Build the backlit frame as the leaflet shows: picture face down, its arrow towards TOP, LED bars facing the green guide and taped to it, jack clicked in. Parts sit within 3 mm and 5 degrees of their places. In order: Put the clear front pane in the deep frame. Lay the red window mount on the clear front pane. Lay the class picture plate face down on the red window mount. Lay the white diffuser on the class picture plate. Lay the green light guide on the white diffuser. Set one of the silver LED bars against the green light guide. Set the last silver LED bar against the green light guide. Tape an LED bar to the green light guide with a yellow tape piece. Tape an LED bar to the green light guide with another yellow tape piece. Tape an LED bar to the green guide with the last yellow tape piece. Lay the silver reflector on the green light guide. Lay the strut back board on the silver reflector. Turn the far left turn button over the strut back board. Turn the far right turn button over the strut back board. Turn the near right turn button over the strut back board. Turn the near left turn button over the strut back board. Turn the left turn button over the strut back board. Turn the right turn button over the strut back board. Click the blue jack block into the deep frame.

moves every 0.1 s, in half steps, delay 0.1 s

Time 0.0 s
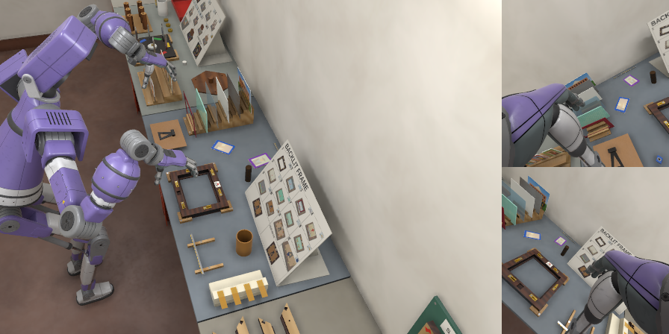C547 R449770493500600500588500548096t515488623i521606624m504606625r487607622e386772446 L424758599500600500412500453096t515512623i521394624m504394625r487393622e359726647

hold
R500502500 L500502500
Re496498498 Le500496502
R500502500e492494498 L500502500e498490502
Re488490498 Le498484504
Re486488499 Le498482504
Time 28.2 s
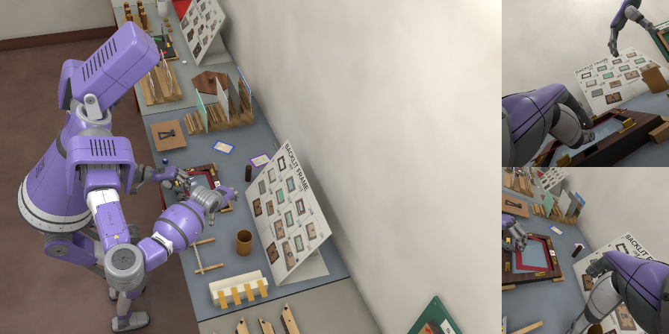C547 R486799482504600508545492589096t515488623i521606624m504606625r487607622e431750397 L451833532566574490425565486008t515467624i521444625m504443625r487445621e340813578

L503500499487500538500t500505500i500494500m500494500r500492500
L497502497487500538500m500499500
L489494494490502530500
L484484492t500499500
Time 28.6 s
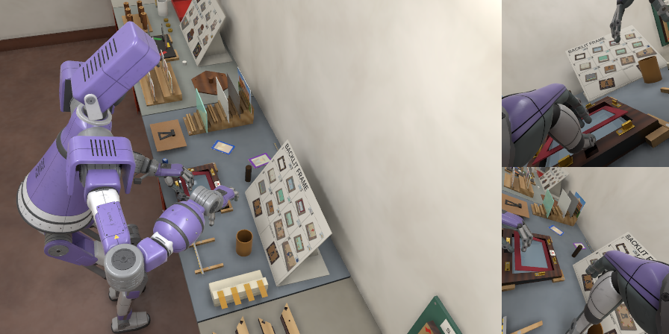C547 R486799482504600508545492589096t515488623i521606624m504606625r487607622e430750397 L450833531545588482411542481019t515472624i521438625m504437625r487437621e347815581

L484468499497500508500
L488448511496498511500t500497500
L495452515498500512500e528506510
L499476508
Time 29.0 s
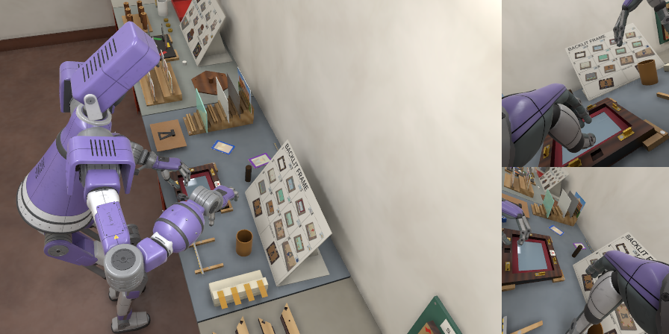C547 R486799482504600508545492589096t515488623i521606624m504606625r487607622e430750397 L447824533538590481408535480017t515469624i521438625m504437625r487437621e350816582

L500494500499500502500
hold
L500500500
L521502513t500503500i500497500m500497500r500497500
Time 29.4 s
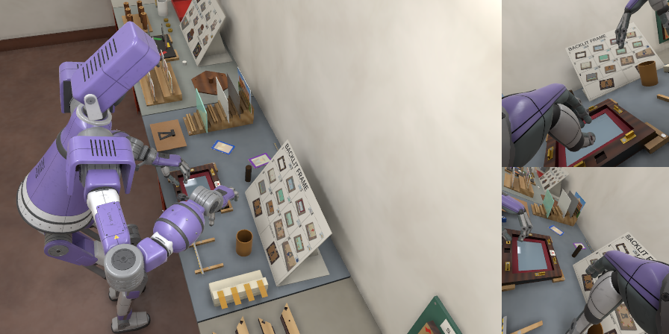C547 R486799482504600508545492589096t515488623i521606624m504606625r487607622e430750397 L447823533538591480408534480016t515469624i521438625m504437625r487437621e351816582

L558506534
L586510552e569500538
L593508557e574494542
L592504559e569490538
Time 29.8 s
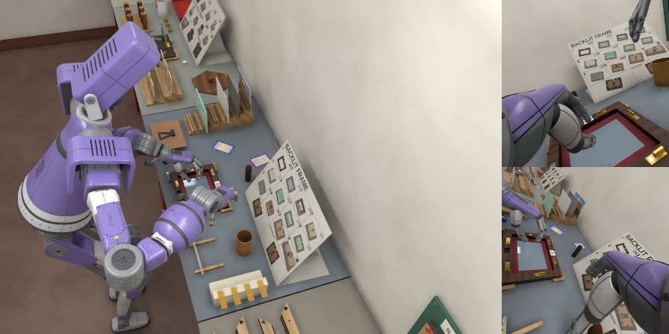C547 R486799482504600507545492589096t515488623i521606624m504606625r487607622e430750397 L463825542537591480408534480022t515472624i521435625m504435625r487434621e364816589

L589502560e564488536
L586496565498498499500e563482538
L579486571
L569474578500498500500
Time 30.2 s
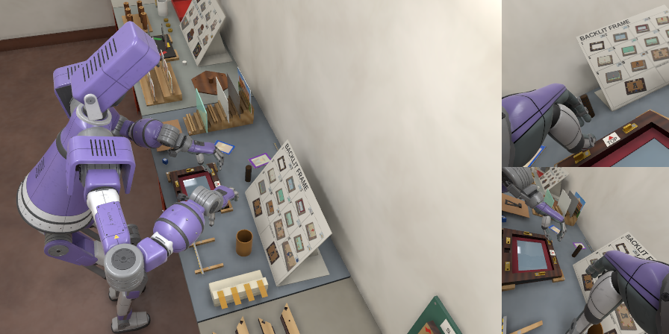C547 R486799482504600507545492589096t515488623i521606624m504606625r487607622e430750397 L481824556537591480408534479022t515472624i521435625m504434625r487434621e378812597

L552462583499498502500
L536450588499496504500
L519444587499496504500
L508438589499496502500
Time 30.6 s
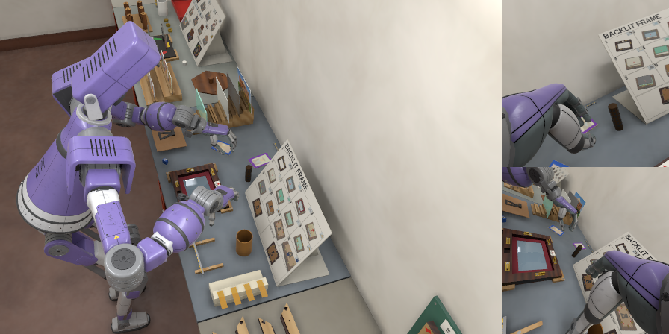C547 R486799482504600508545492589096t515488623i521606624m504606625r487607622e430750397 L490814575536591480408531477022t515472624i521435625m504434625r487434621e385803608

L500438587499498504500
L498438588499498504500
L498440588501496504500e495444551
L501444589501496504500
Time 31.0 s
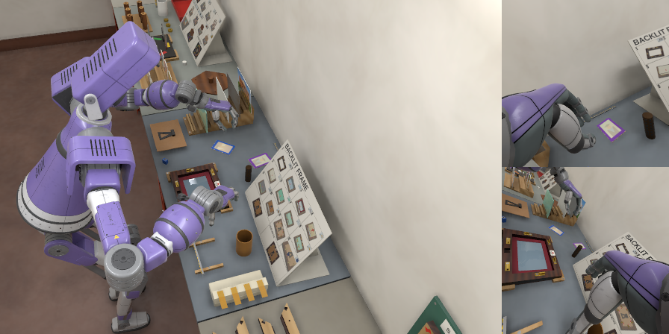C547 R486799482504600508545492589096t515488623i521606624m504606625r487607622e430750397 L490800595534592480407528475022t515472624i521435625m504434625r487434621e384792620

L505446592499498504500
L508450596499498504500
L512452595501498504500
L517456599501496504500
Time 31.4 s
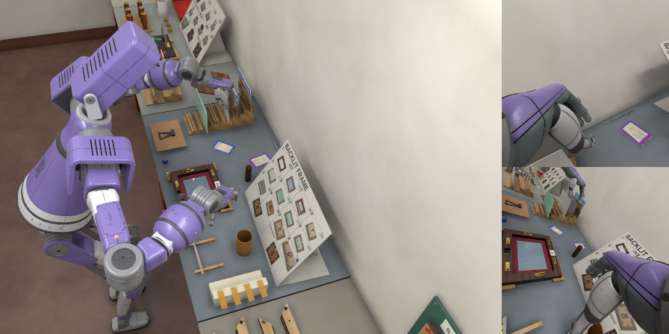C547 R486799482504600508545492589096t515488623i521606624m504606625r487607622e430750397 L491789615531593480407525473022t515472624i521435625m504434625r487434621e386782627

L523462599499496504500
L529468601499496504500
L534474600500496506500
L541484596502496507500
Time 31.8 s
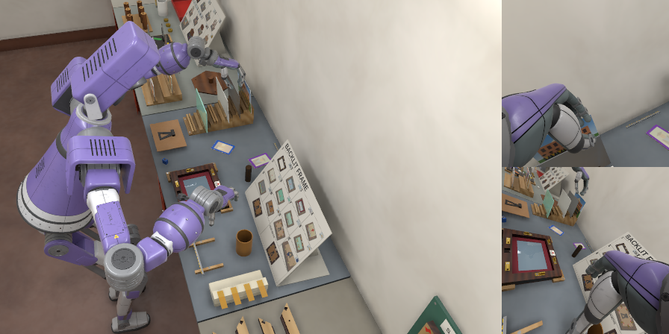C547 R486799482504600507545492589096t515488623i521606624m504606625r487607622e431750397 L497782637528594480407521471022t515472624i521435625m504434625r487434621e394773628

L547498592501496509500
L538508570500496506500
L518506534501496503500
L504504508
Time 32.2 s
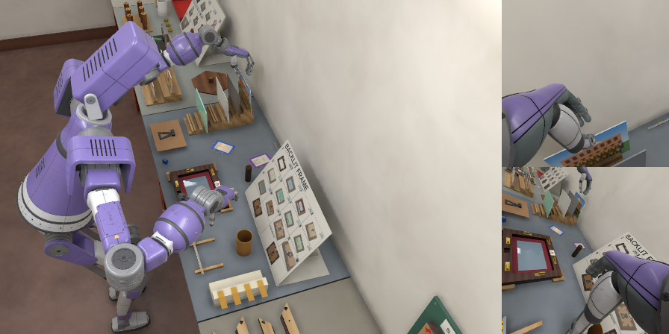C547 R486799482504600507545492589096t515488623i521606624m504606625r487607622e431750397 L504782651524595480407517469022t515472624i521435625m504434625r487434621e406766626

L500502500
hold
L503514499t500496500i500505500m500505500r500505500
L503538499502500501500
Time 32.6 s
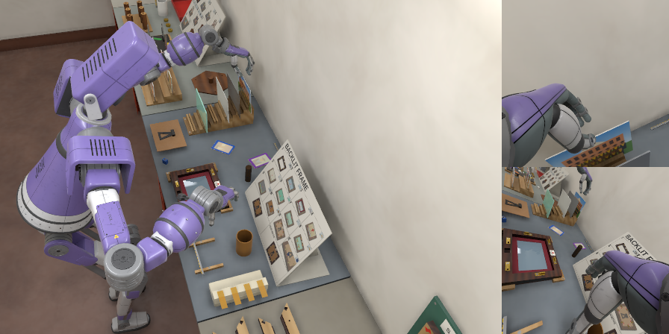C547 R486799482504600508545492589096t515488623i521606624m504606625r487607622e431750397 L504783651524595481407517468020t515471624i521436626m504435625r487435621e406767626

L502546501i500505500m500505500r500505500
L502536501t500497501i500506500m500505500r500505500
L502520501i500505500m500505500r500505500
Lt499496500i500506500m500505500r500505500
